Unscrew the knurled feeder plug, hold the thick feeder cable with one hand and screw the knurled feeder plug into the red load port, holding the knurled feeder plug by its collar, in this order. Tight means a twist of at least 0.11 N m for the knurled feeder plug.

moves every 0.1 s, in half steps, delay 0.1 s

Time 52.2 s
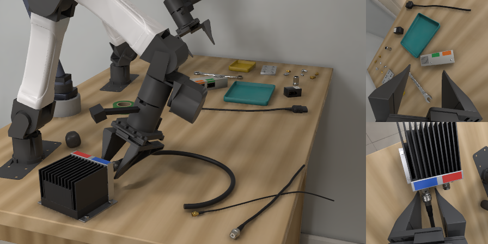C521 R467613484471593476418489555036 L523598658544580459410541485069

R510504492432496399500 L488494437512538487465
R507502496432496401500 L484496415515552481500
R504500499436498408500 L483494404517560476500
R502500501442498418500 L479496401517562476500
R498498501459498439479 L477496402516560473500
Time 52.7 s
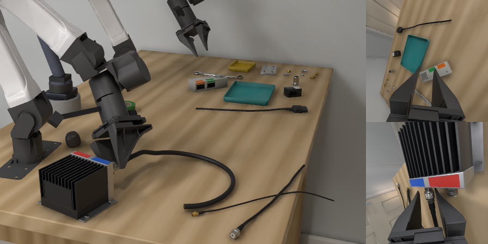C521 R471613483541557429446578532036 L519597638536579451421554530034

R491498502479500469500 L478492405514560473500
R494498500503502505500 L481492404514562471500
R493494496524504540500 L483494404514562471500
R486498498545504572500 L483498404512560472500
R485498500558504592493 L482500408510560472500
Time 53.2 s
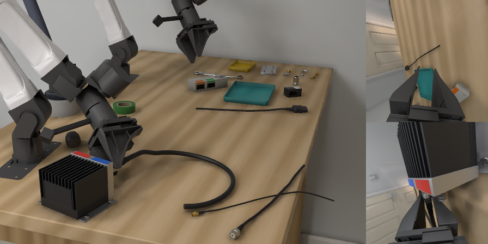C521 R470614483534568435438568539019 L513596614526578443463562569034

R483494502563504602504 L481502410508562469500
R479490502567502605500 L484504413506562469500
R479486502563502602500 L486504413506562469500
R481484503555500594500 L488508416505560468500
R482484499540500573517 L488508416503562468500
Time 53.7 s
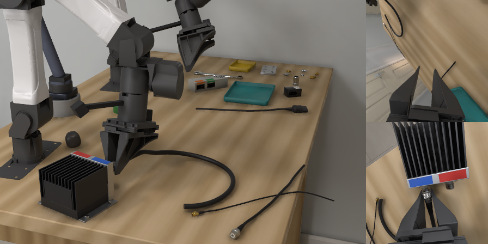C521 R468613485469593480418485555019 L508596595514577437514561578034

R486488498520498541500 L486508415503562468500
R495498496496498499500 L486506415501562465500
R504508495470498457500 L486506415499562465500
R508510492452498425500 L488510422497562466500
R512506493439496405500 L488512424496562468500
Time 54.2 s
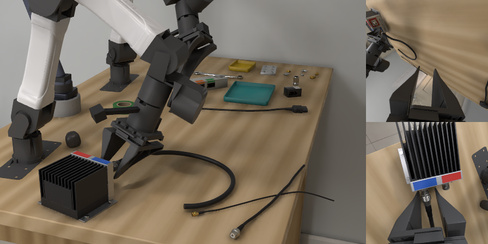C521 R467613484471593476417489555036 L504598574499575434572546552034

R512504493434496399500 L485514427494562467500
R507502496430498400500 L483516427492562467500
R503500497434498407500 L482516429492562469500
R502500501442498416500 L484516431490562468500
R496498501459498439464 L484516436490562468500
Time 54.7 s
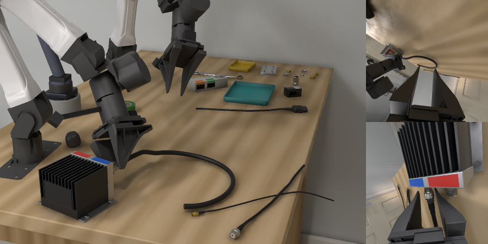C521 R470613483537563432441573535036 L500601558486574434596526509034

R491498502479500471500 L485520440488562468500
R494498500502502507500 L485520442488562470500
R494496498526504540500 L486522446485562471500
R488498499546504573500 L485524448483562471500
R485498500558502591500 L484526452483562471500
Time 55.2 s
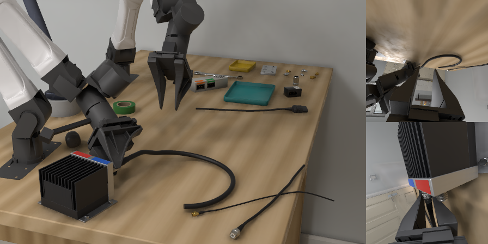C521 R470614483534568435438568540019 L496606543470572437588495452034

R483496502564502600500 L482526458483562472500
R481490503566502607500 L484528460481562472500
R481486503563502604500 L486528469482554476500
R481484503557502594500 L489524478484540483500
R483484502541502569500 L492516490490524491500
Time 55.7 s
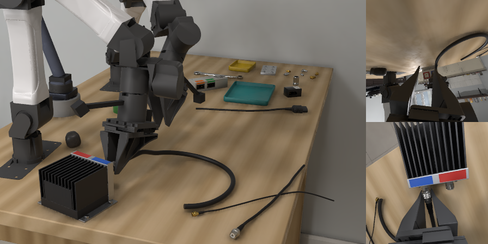C521 R468612485462591484419476554019 L493613535457571444553470421034

R486488498521502539500
hold
hold
R498498499
R499498504
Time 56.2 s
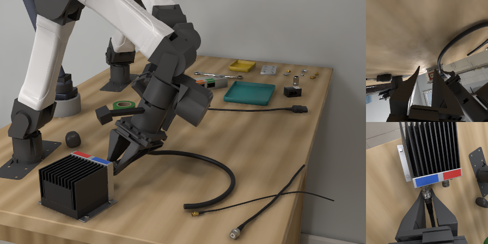C521 R467611485448585493425459551019 L493613535456571444549467420034

R502498507
R503498511
R505498512
R504500509
R502500507
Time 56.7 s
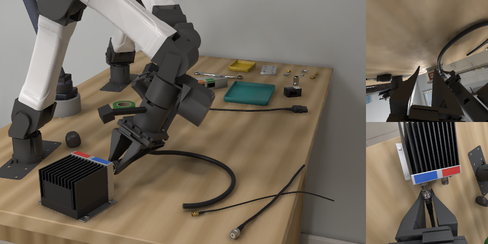C521 R468611487447585492425458551019 L493613535456571444549467420034

R501498504
hold
hold
R500500506497500495500
R499502510493500488500
R493502517489500478500
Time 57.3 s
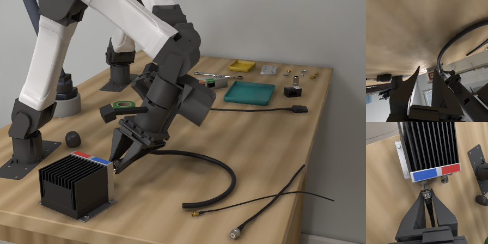C521 R468612488449586491424460552019 L493613535456571444549467420034

R486498521486500475500
R479496523487500478500
R475496522490500483500
R468496518495500495500
R465494515503500505500
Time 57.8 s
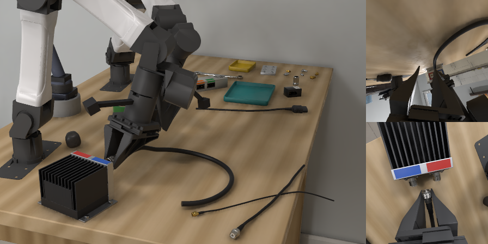C521 R464612493465592482419480556019 L493613535456571444549467420034

R469492508510500517500
R478492506515498523500
R485492502515498523500
R490494499512500518500
hold
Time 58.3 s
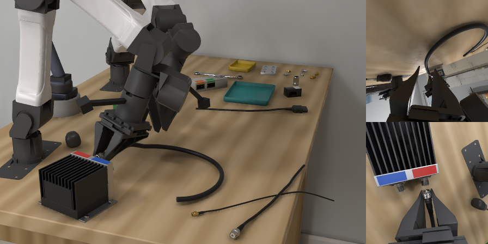C521 R459611494452587490423464553019 L493613535456571444549467420034

hold
R498498501
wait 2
R496498501
R494498498
R493498496
R491498495501498502500
